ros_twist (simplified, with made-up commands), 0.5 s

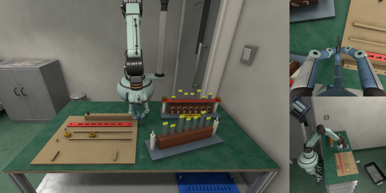R 486 45 84, 12 6 -99, -34 -93 -10, 8, tips 0 -13 146, 12 8 146, -7 4 143. Base. Camera 1039 66 493, -88 1 -47, 1 100 0

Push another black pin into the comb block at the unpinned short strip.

twist: {linear: {x: 0.046, y: 0.162, z: -0.022}, angular: {x: 0.09, y: -0.64, z: 0.11}}
gripper: {position: 0.000}
thumb: {thumb_x: 0.000, thumb_y: 0.000, thumb_z: 0.000}
index: {index_x: 0.000, index_y: 0.000, index_z: 0.000}
middle: {middle_x: 0.000, middle_y: 0.000, middle_z: 0.000}
cmd_vel: {linear: {x: 0.000, y: 0.000}, angular: {z: 0.000}}
